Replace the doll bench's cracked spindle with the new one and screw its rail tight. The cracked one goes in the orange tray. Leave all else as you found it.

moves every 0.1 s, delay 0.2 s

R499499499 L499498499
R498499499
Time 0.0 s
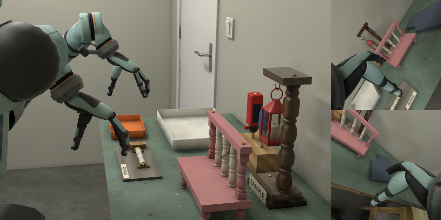C517 R468579447500600500599500487080t513490603i518589604m503590605e457523377 L472577538500600500401500513081t513510603i518411604m503411605e400570582

R497500500501501501500
R495502502503503504500e500500502
R492505503504505506500e499497501
R489508505506508508500e500498503
R486509507508511512500e500499504
R484510508509514515500e500499504
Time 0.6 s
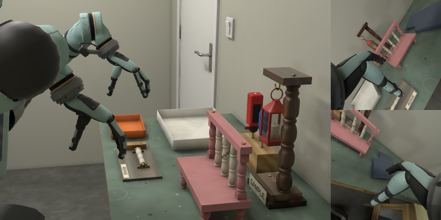C517 R466581448494600504598506483080t513490603i518589604m503590605e457523377 L473577538500600500401500513081t513510603i518411604m503411605e400570582

R481511510510517517500e500499505
R478510513512521519500e500499506
R476509515512526521500e499497506
R474507518512532524500e499497507
R474504522512537527500e499497508
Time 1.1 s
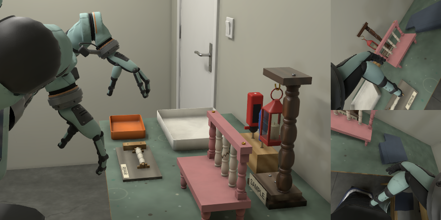C517 R456587454471592526583538459080t513490603i518589604m503590605e457522380 L473577538500600500401500513081t513510603i518411604m503411605e400570582

R476499525511543530500e499497508
R479495527508548532500e499497508
R484492530506553534500e499498509
R492489533504558536500e499498509
R500487534502561539500e498497509
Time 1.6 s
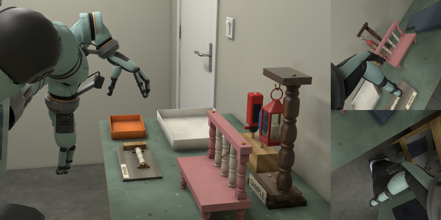C517 R443588469466564569507575434080t513490603i518589604m503590605e456520384 L473577538500600500401500513081t513510603i518411604m503411605e400570582

R509486534500564541500e498497509
R518486532499566543500e498497507
R523484529500565544500e498497506
R524482523503562544500e498498502
R523481515506560542500
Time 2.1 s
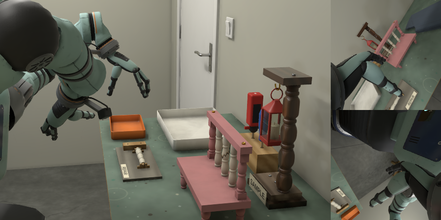C517 R447581488519557580407537496080t513490603i518589604m503590605e454517389 L473577538500600500401500513081t513510603i518411604m503411605e400570582

R524483506506559539500
R526485496506558538500
R528489487506559537500
R527495478505558534500e497496492
R523500470504555531500e498497491
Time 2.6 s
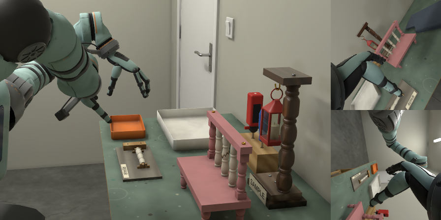C517 R462574494539580545461470587080t513490603i518589604m503590605e452514388 L473576538500600500401500513081t513510603i518411604m503411605e401570582

R517504464503552528500e496496493
R511506460501549524500e495495494
R505506458500545519500e494494495
R499506458498541515500e494494497
R495505460496536513500e495495497
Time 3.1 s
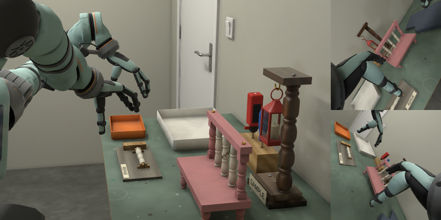C517 R474575477518596519569474567080t513490603i518589604m503590605e449512383 L473577538500600500401500513081t513510603i518411604m503411605e400570582

R492504463495531510500e496496498
R491502467495527507500e496496499
R491501471495522505500e497497499
R491499476495518504500e498498499
R492498481496513503500e498498500
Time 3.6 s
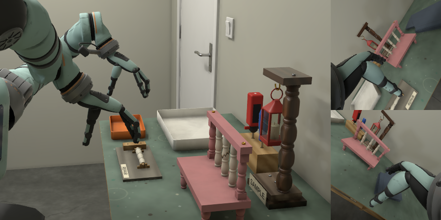C517 R472579456504600507599495510080t513490603i518589604m503590605e447509381 L473577538500600500401500513081t513510603i518411604m503411605e400570582

R494499487497508502500e499499500
R496499493498505501500e500500501
hold
R499498499
hold
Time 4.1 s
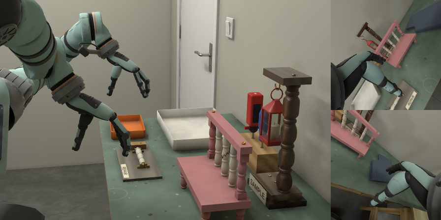C517 R468579447499600500599501487080t513490603i518589604m503590605e446508380 L473577538500600500401500513081t513510603i518411604m503411605e400570582

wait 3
R498498498
hold
R498498498
R498498499
hold
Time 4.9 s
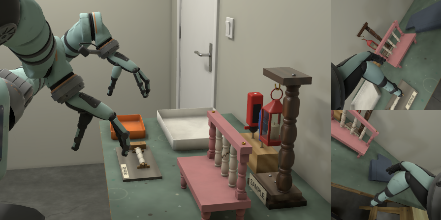C517 R468579447499600500599501487080t513490603i518589604m503590605e446508380 L473577538500600500401500513081t513510603i518411604m503411605e400570582

hold
R499497499 L498497499
R498491499500500499500e491486504 L497491499e495489500
R497484499e484473506 L497483499500500499500e491477501
R496477499e483468506 L496477500e492470501
R497473499e484469505 L497473499e495468501
R499473499e486471504 L499473499e497469501
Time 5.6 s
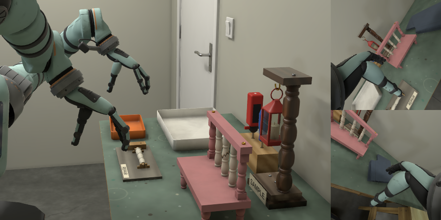C517 R468575447500600500599500487080t513490603i518589604m503590605e441502381 L473573538500600500401500513081t513510603i518411604m503411605e399565582

R500476499e489474504 L500476499e497472501
R501479499e492476504 L500478498e497474501
R500479499e493477504 L500478499e497475501
R499479499e493477504 L499479499e497476501
R498480499e494478504 L498480499e497477501
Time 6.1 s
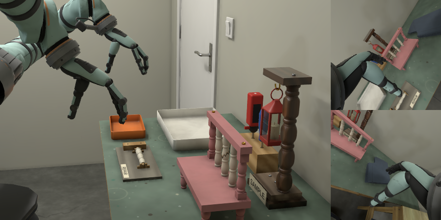C517 R468562447500600500599500487080t513490603i518589604m503590605e434486382 L472559538501600500401501513081t513510603i518411604m503411605e397548582

R499479499e493477504 L499479499e498476500
R500480498e494478504 L500480499e499477500
R500484498e496479505 L500483499e498479501
R500490499e498482506 L500489499e498484501
Re498490505 L499495499500500500500e499493500
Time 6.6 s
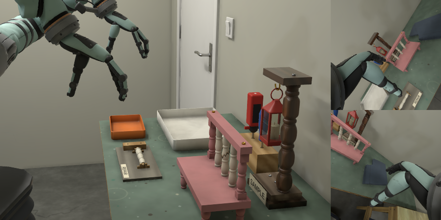C517 R468551447500600500599500487080t513490603i518589604m503590605e430473384 L472549538500600500401501513081t513510603i518411604m503411605e396535582

R499499499
hold
hold
hold
B500501500
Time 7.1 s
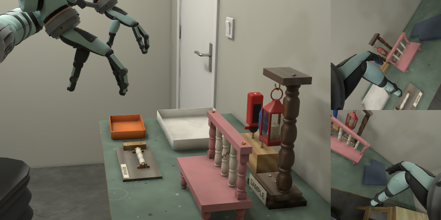C517 R468549447500600500599500487080t513490603i518589604m503590605e429469386 L472546539500600500401500513081t513510603i518411604m503411605e395531583

B499506498
B499515495
L499499502 B498525492
B497534489
B496543487
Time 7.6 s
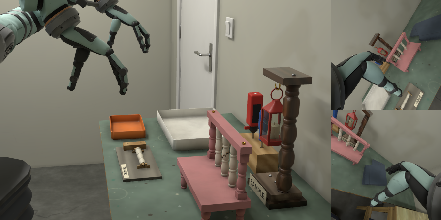C517 R468549448500600500599500486080t513490603i518589604m503590605e429469389 L473546539500600500401500514081t513510603i518411604m503411605e396531586

B496549485
B496555483
B495559481
R500498499500500501500 B495562480
R499498499 B495564480
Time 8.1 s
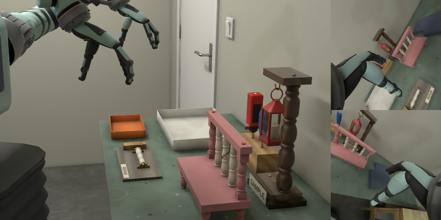C517 R469549469500600500598500481080t513490603i518589604m503590605e427469411 L479546560500600500402500519081t513510603i518411604m503411605e405531609

B495564480
B495563481
B496560481
B496556482
B496550484
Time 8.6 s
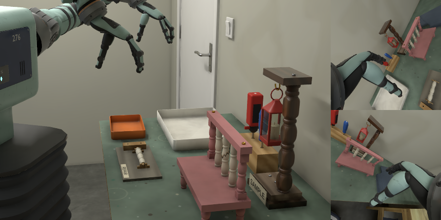C517 R473549497499600500596501474080t513490603i518589604m503590605e426469442 L490546588500600500403500526081t513510603i518411604m503411605e419531642

B496543487
B497535489
B498526492
B498517495
B499508497
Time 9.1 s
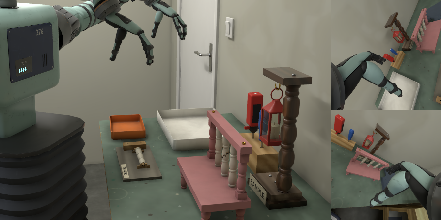C517 R478549519499600500595501468080t513490603i518589604m503590605e427469465 L500546608500600499405500532081t513510603i518411604m503411605e432530665

hold
hold
hold
hold
hold
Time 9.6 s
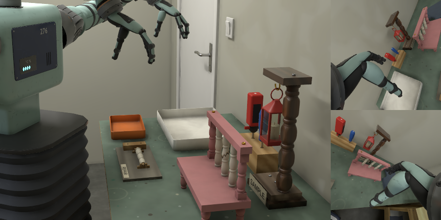C517 R478549521499600500594501467080t513490603i518589604m503590605e428469469 L501546610500600500406500533081t513510603i518411604m503411605e435530669

L493510497498498500500t500496501i500504501m500504500
L486521490497496499500t500490501i500510501m500510500
L484531487496494498500t500496501i500502501m500502500
L485539489494493498500t500486502i500509501m500506500
L495542499494493498500t500497500i500503500
